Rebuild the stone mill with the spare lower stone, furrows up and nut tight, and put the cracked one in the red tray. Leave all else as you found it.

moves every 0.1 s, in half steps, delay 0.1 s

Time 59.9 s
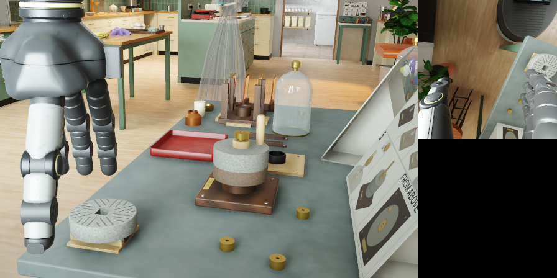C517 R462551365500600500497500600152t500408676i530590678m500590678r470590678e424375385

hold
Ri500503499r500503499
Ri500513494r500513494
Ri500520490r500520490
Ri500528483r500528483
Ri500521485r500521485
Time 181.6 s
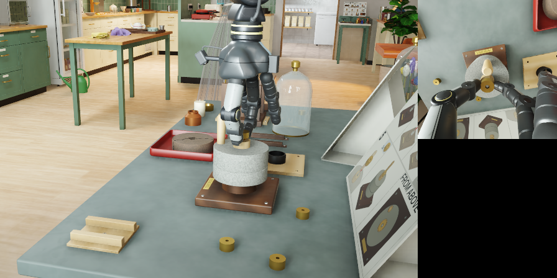C517 R517564468500600500555500583022t500476675i530609669m500522678r470611667e468391459

R499498502497612500500i500496502r500492505
R500498500497612500500i500499501r500492505
R500498500498612499500i500498501r500492504
R500498500500612500500i500498501m500460479e493504560
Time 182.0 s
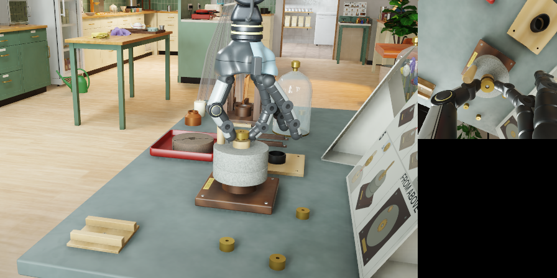C517 R517564468500600500598500517022t500476675i530605672m500522678r470601673e467391471

R500498500500612500500i500499501
R500498503500612500500i500498501r500498501
R502498501497612500500i500499500
R502498501497612500500i500502498
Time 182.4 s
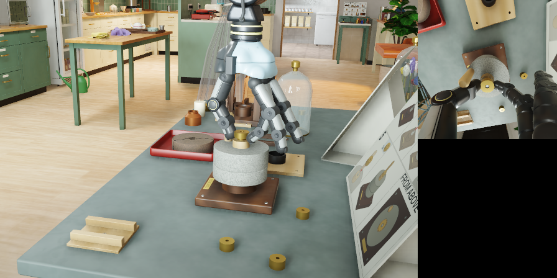C517 R517564468500600501580500441022t500476675i530605672m500522678r470596676e466392481

R502498501497612500500
R502498501500612500500
R503498500500608500500
R503498500499604502500
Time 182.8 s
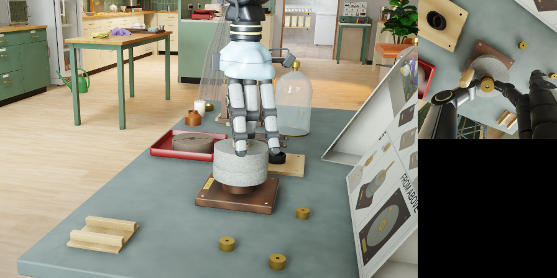C517 R517564468500600500513500401022t500476675i530601675m500522678r470595676e464395494

R503496500499602502500t500527489m500461480
R503496500500600500500
R501498498500598500500e488528556
R501498498499596502500
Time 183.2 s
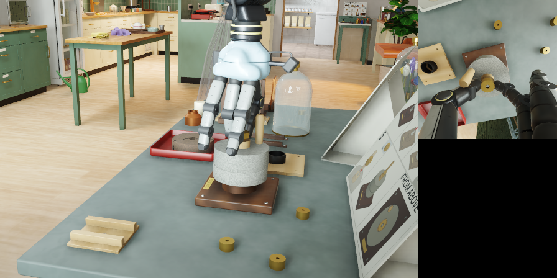C517 R517564469500600501443501418022t500476676i530601675m500522678r470595676e463400505

R501498498499594502500t500525489m500462481
R502498497500594500500m500463481
R501498496500594500500t500524490m500464482e485538554
R500498497499594502500t500523490m500464483e473572590
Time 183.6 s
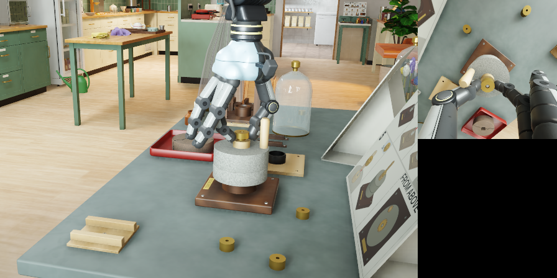C517 R517565469500600500404500472022t500476676i530601675m500522678r470595676e460406515

R500498497497594500500e465600608
R501496498498588499500m500465483e467598592
R501496496501576498500e479562552
R501496496501556498500
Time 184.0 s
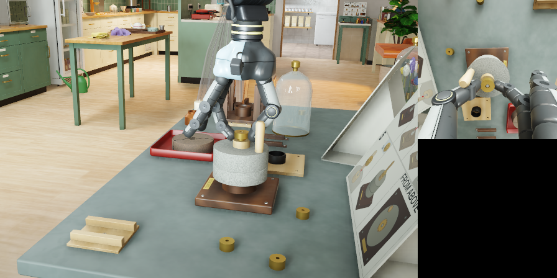C517 R517565469500600500407500537023t500476676i530601675m500522678r470595676e454423533

R500496497500530500500
hold
hold
R501498498501498498500t500519492i500506497m500470486
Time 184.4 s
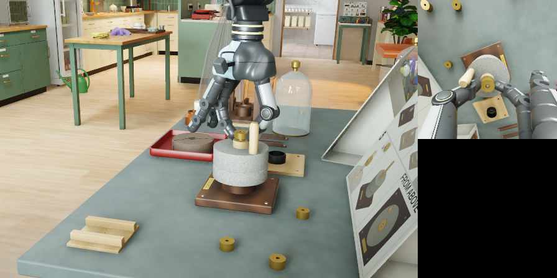C517 R517565469499600500420499560023t500477676i530601675m500522678r470595676e453426536

R500500500501496498500t500508497i500503499m500487495
R500500500500490500500t500499500i500499500m500499500
R500500500500484500500i500497502m500499500
R500500500500472500500t500499500m500500499
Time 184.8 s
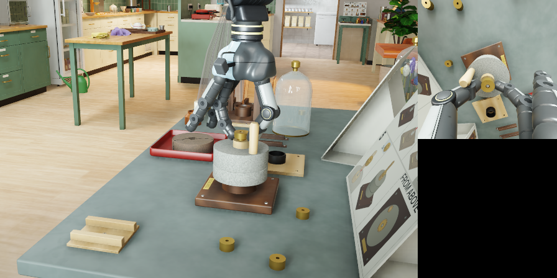C517 R517565469500600500419500558024t500476676i530605672m500523678r470595676e454426536

R500500500500458500500t500499500m500500499e501498498
R500502500500438500500t500498500i500506496m500501500r500505497e506486489
R497502500500424500500t500494500i500510494m500505500r500511494e519446454
R497502498500414500500t500494500i500511493m500505500r500519489e533408412
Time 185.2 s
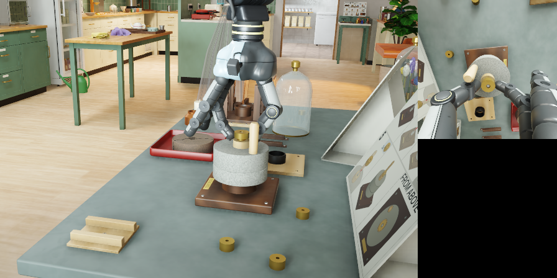C517 R517565469500600500405500530028t500474676i530601675m500526678r470596676e454424534

R500498497500410500500i500517488r500520488e535396389
R502496501500408500500t500498500i500511492m500501500r500516489
R500496503502408501500r500510492
R498500503502408501500i500505496m500499500r500505495
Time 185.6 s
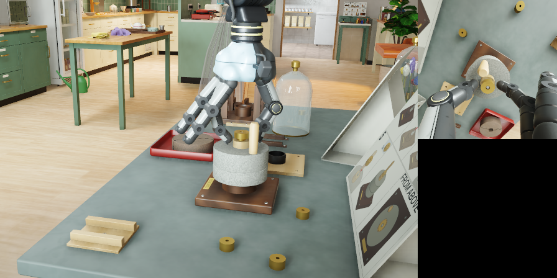C517 R518565468500600500405500468038t500469676i530615666m500530678r470619662e460407516

R500500500500406500500i500505496r500505496
R500500497500406500500i500505496r500503497
R500498500502404501500i500505495
R499500502502402501500i500505495r500505496
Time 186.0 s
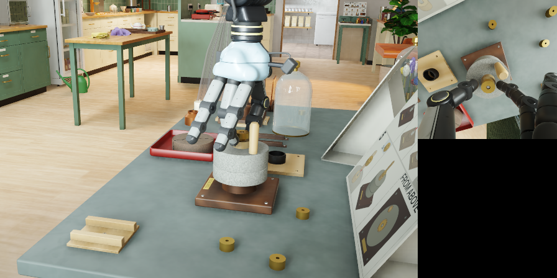C517 R517565469500600500440500420038t500469676i530619662m500530678r470620661e462401507

R501498498500424500500r500503497
R498500499500464500500i500503497
Rr500505496
Ri500503497r500505496
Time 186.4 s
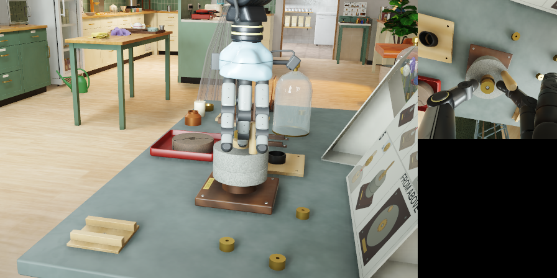C517 R517565469500600500496500400038t500469676i530619662m500529678r470619662e464398499

Rt500501500i500507494m500499500r500506495
Rt500504500m500495500
R500498500500502500500t500508500m500492500
R500498500500506500500t500505500m500494500
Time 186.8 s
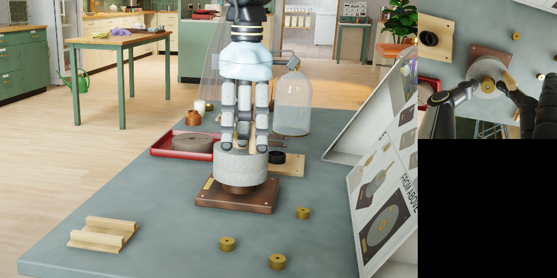C517 R517565469500600500495500400035t500470676i530622660m500528678r470624658e464398499

R500498500500512500500t500505500m500499500
R499498502500524500500t500501500m500497499
R499500502500536500500t500509497i500498502m500484494r500499501
R500500500500558500500t500517493i500494505m500471488r500495504
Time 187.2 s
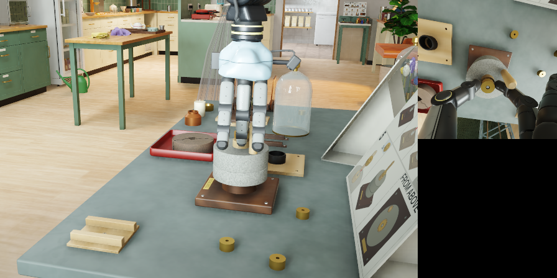C517 R517564469500600500486500401027t500475676i530625657m500525679r470624658e463398500

R500500500500580500500t500522491i500491508m500463483r500491507
R499498502500592500500i500492507m500465484r500492507
R499498502500596500500i500492506r500492506
R499498502500596500500i500492505r500492505e488528550
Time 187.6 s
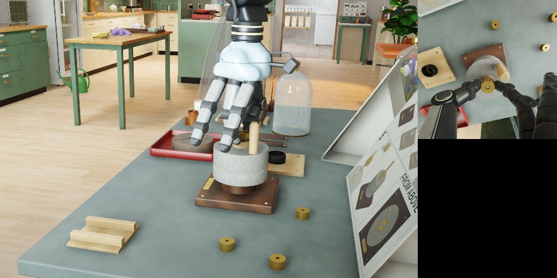C517 R517565468500600500439500421023t500476675i530617664m500523678r470616664e462401507

R499498502498594499500t500521491i500495504r500492505
R500498503498592499500r500492505
R499498502500592500500i500502499r500492505e486532547
R499498502500592500500r500492504e477560575
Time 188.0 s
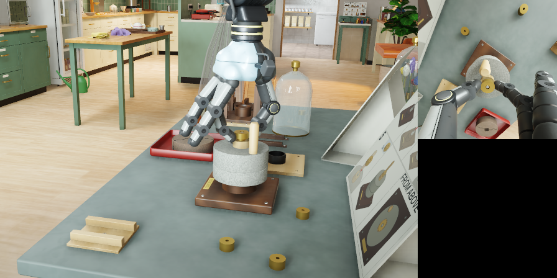C517 R517565468500600500403500477023t500476675i530607671m500523678r470607670e460407516

R500498503500592500500e467590598
R502496504498582499500r500496502e465598594
R502496504498560499500r500495502e472572564
R502496504501534498500
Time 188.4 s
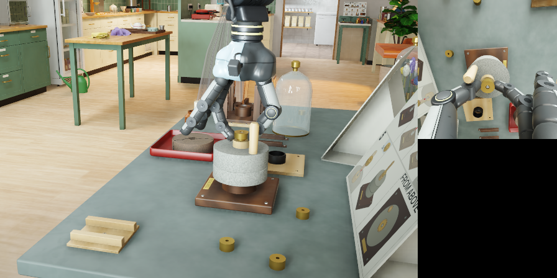C517 R517565468499600500408499540023t500476675i530607671m500523678r470599675e455423533

R503496502501514498500
hold
hold
R500498500t500519493i500501499m500470487
